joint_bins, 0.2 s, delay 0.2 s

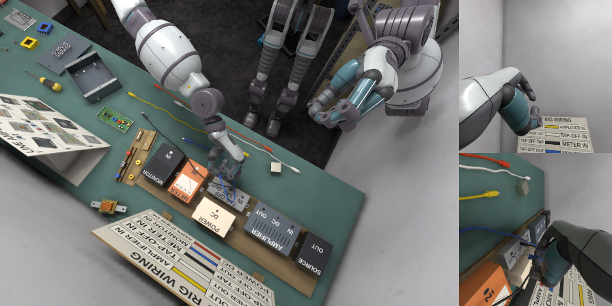R joints 90 46 -102 105 21 -26 -8, 758 -83 919, 78 -9 -61, 3 99 -10, 0, tips 24 44 133, 27 70 136, 9 56 78. L joints 50 29 -23 134 10 -64 62, 689 70 1310, 68 -51 -52, -69 -21 -70, 5, tips 24 -40 133, 27 -77 135, 8 -54 93. Torso joints 529. Base. Camera 908 -16 1650, -32 -9 -94, -33 94 3

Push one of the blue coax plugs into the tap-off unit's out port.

128 128 128 128 128 128 128 1 128 128 128 128 128 128 128 128 128 128 128 128 128 128 128 128 11 128 128 128 128 128 128 128 128 128 128 128 128 128
